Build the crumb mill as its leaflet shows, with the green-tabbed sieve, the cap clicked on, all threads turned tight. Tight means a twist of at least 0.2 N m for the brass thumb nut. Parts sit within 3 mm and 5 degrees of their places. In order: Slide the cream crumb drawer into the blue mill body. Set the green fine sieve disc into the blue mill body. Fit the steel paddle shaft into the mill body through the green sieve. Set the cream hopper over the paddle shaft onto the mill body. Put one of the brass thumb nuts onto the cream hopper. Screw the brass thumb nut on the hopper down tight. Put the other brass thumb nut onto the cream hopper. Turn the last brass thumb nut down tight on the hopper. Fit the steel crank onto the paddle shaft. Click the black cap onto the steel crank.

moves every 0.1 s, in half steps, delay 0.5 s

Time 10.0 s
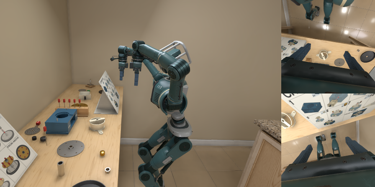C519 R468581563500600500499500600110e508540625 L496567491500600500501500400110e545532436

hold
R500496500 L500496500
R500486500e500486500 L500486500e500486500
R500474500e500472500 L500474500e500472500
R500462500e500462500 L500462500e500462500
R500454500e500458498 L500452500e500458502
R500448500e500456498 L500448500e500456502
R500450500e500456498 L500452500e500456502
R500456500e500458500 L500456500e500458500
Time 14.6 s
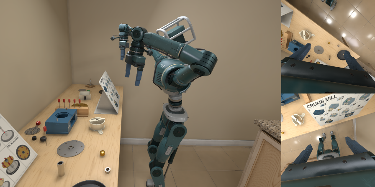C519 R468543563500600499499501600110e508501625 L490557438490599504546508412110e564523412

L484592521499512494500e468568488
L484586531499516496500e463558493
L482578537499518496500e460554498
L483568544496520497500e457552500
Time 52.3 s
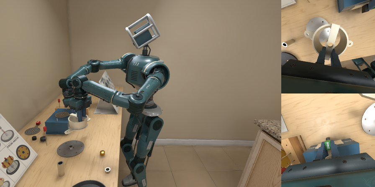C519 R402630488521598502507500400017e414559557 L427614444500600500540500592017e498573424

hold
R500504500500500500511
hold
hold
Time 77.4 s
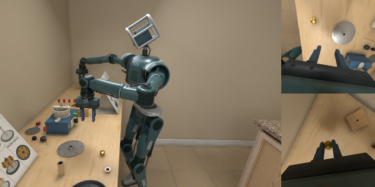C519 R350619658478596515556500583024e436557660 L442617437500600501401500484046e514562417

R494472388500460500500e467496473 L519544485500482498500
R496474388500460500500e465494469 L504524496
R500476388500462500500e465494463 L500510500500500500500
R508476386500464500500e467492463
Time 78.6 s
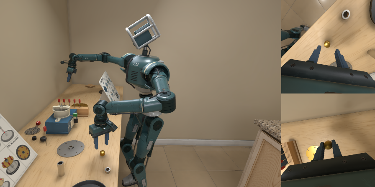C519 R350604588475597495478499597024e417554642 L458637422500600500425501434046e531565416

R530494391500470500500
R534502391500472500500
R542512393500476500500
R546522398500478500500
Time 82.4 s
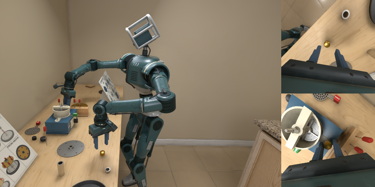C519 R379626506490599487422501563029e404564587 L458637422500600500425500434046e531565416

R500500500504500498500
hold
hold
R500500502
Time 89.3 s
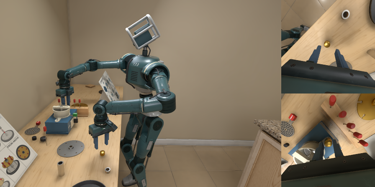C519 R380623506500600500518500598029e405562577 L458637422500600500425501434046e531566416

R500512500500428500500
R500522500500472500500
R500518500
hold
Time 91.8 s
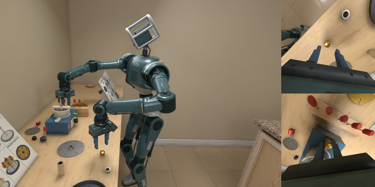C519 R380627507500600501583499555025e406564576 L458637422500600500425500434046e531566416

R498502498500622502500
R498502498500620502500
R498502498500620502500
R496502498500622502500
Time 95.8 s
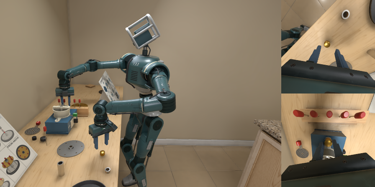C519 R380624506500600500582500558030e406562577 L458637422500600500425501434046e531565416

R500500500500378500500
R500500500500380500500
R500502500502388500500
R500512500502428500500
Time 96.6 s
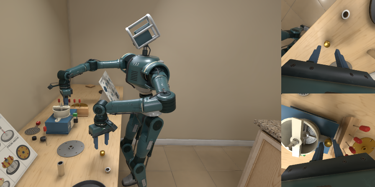C519 R380624506500600500427500568030e405562577 L458637422500600500425501434046e531565416

R500500500500500500500
hold
R500500500500500500470
hold
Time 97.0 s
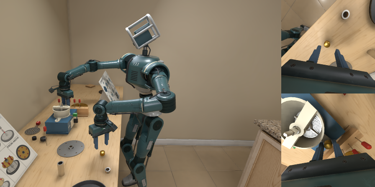C519 R380627506500600500414500551030e406563576 L458637422500600500425501434046e531565416

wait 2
R500500500500508500500
R500500500500550500500
R500500500500594500500
R500500500500616500500
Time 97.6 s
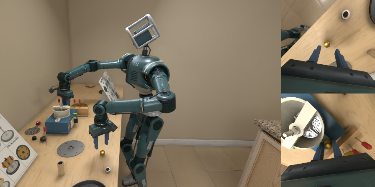C519 R380627506500600500414500551025e406563576 L458637422500600500425501434046e531565416

R500500500500620500500
R500500500500620500500
R500500500500622502500
R500500500500622502500
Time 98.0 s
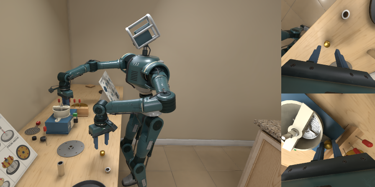C519 R380627506500600500429500570025e406563576 L458637422500600500425501434046e531565416

R500500498500620500500
R500500498498622502500
R500500498498620502500
R500500498498622502500
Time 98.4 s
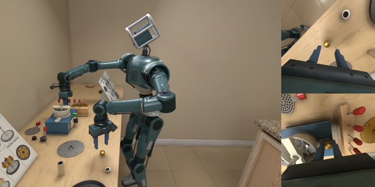C519 R379627507500600500520500598025e406564576 L458637422500600500425501434046e531565416

R500500498498622502500
R498500496500620502500
R498500496500622502500
R498500496498622502500
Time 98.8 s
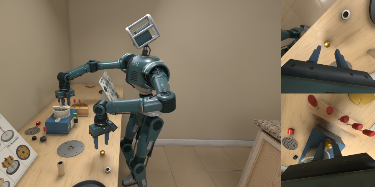C519 R380627507500600500589499546025e406564577 L458637422500600500425500434046e531565416

R498502498498620502500
R496502498500620502500
R496502498500620502500
R496502498500622502500
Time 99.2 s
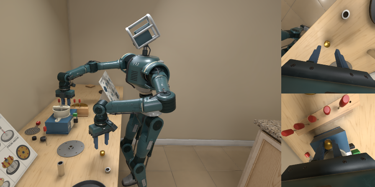C519 R380627507501600501591499459025e406565576 L458636422500600500425500434046e531565416

R496502498500622502500
R496502498500620502500
R496502500502620502500
R496502500502620502500
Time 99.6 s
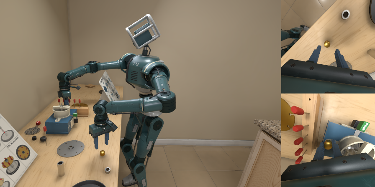C519 R380627507501600500537499407025e406566577 L459637422500600500425500434046e531565416

R496502500500622502500
R496502500500622502500
R498502500500614502510
R498502500500572502504
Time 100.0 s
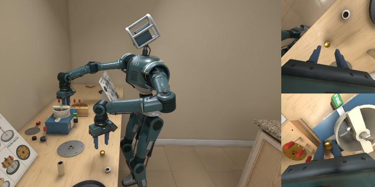C519 R380627506501600499451500413025e406567577 L459637422500600500425500434046e531565416

R500498500
R500486500500504500500
R500478500500492500500
R500482500500450500500
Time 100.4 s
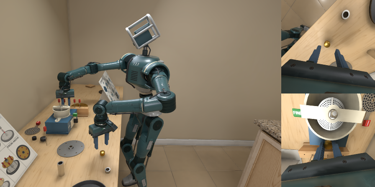C519 R380627506500600500401500484026e406568577 L458637422500600500425500434046e531565416

R500492500500404500500
R500500502502382500500
R500502502502380500500
R500500500500380498500
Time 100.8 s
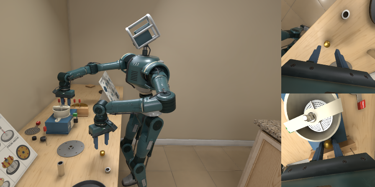C519 R380625506500600500400500505029e406567577 L458637422500600500425501434046e531565416

R500500498500380498500
R498500500500378500500
R500500500500378500500
R500500500500378500500
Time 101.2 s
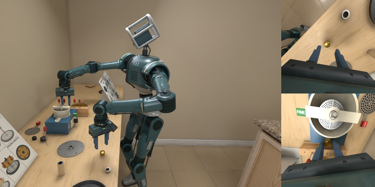C519 R380624507500600500420500440029e406566577 L458637422500600500425501434046e531565416

R500500500500380500500
R500500500500378500500
R500500500500380500500
R500500500500378500500
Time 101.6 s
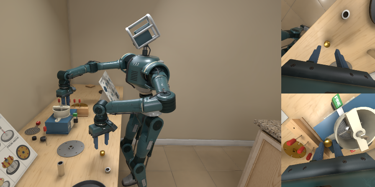C519 R379624507500600500496500400029e406565577 L458637422500600500425501434046e531565416

R500500500500380500500
R500500500500380500500
R500500500502378500500
R500500500502380500500
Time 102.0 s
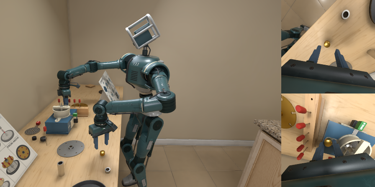C519 R380624506500600500575500434029e406564577 L458637422500600500425501434046e531565416

R500500500500378498500
R500500500500378498500
R498500500500378500500
R500500500500380500500
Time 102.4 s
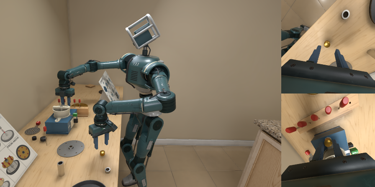C519 R380624507500600500596500528029e406563577 L458637422500600500425501434046e531565416

R500500500502380500500
R500500500502378500500
R500500500500380500500
R500500500500380498500
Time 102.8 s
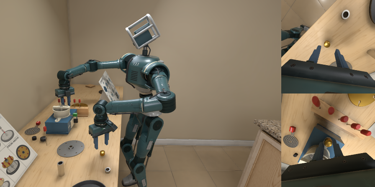C519 R379624506500600500539500592029e406563577 L458637422500600500425501434046e531565416

R500502500500388498500
R500512500500428500500
R500522500
R500518500
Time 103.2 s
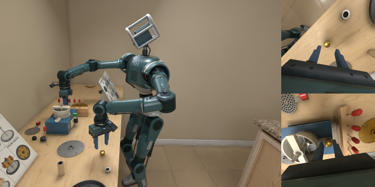C519 R379624506500600500462500593029e406562577 L458637422500600500425501434046e531565416

hold
hold
hold
R500500500500500500471
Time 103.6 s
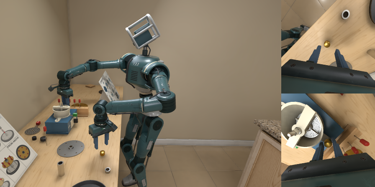C519 R379626507500600500414500551029e406563577 L458637422500600500425501434046e531565416

hold
hold
hold
R500500500500526500500
R500500500500574500500
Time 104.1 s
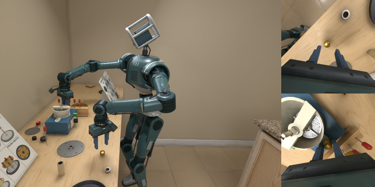C519 R379627506500600500414500551028e406564576 L458637422500600500425501434046e531565416

R500500500500608500500
R500500500500618500500
R500500500500620500500
R500500500500622500500
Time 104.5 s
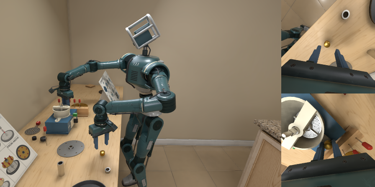C519 R380627506500600500415500552025e406564576 L458637422500600500425501434046e531565416

R500500500500622502500
R500500498500622502500
R500500498500620500500
R500500498500622500500
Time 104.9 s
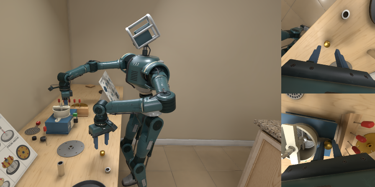C519 R379627507500600500476500597025e406564576 L458637422500600500425501434046e531565416

R500500498498622500500
R500500498498622502500
R500500496500620502500
R498500496500622502500
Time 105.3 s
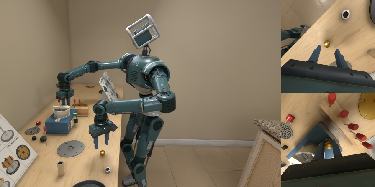C519 R380627507500600500561500580025e406565576 L458637422500600500425500434046e531565416

R498500496498622502500
R498500496498620502500
R498500498500620502500
R496500498500622502500
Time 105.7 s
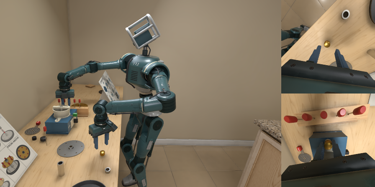C519 R380627507501600500600499503025e406566577 L458637422500600500425500434046e531565416

R496500498500622502500
R496500498500622502500
R496500498500622502500
R496500500500622502500
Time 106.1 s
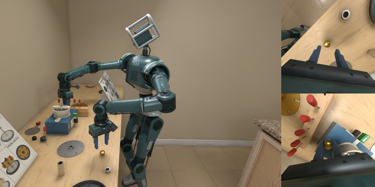C519 R380627507501600500565499424025e406567577 L458637422500600500425500434046e531565416

R496500500500620502500
R496500500500620502500
R496500500502620502500
R496500500500622502500
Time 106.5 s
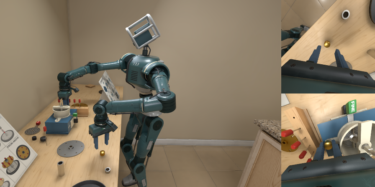C519 R380627507501600500482500402025e406568577 L458637422500600500425500434046e531565416

R498500500500594502510
R498500502500548500505
hold
hold
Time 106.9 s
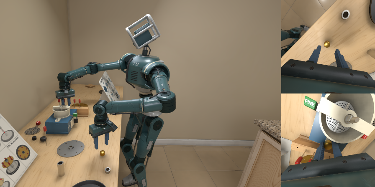C519 R380627506500600500412500453025e406569577 L458637422500600500425500434046e531565416

R500494498
R500482500
R500478500500476500500
R500488500500430500500
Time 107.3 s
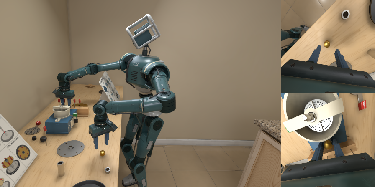C519 R379627507500600500400500505030e407569577 L458637422500600500425501434046e531565416

R500498500500398500500
R500500500500386500500
R500500500500384500500
R500500500500384500500
